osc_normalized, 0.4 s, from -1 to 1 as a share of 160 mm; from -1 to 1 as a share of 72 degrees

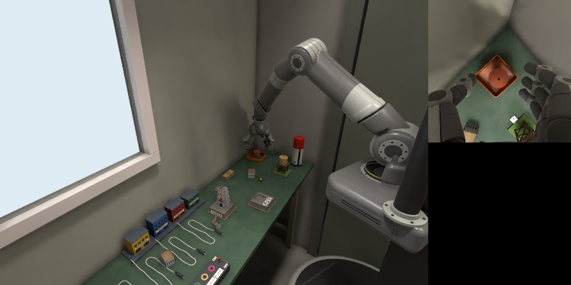R 730 -17 755, 28 -16 -95, -39 -92 4, 88, tips 0 -57 176, 30 55 178, 0 55 178, -30 54 178. Camera -240 778 1361, 80 -42 -42, -48 -87 -5

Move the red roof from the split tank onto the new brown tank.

[0.002, 0.000, -0.058, 0.000, 0.000, 0.000, -0.02, 0.000, 0.052, -0.002, 0.000, -0.059, 0.000, 0.000, -0.053, 0.002, 0.000, -0.051, 0.001]
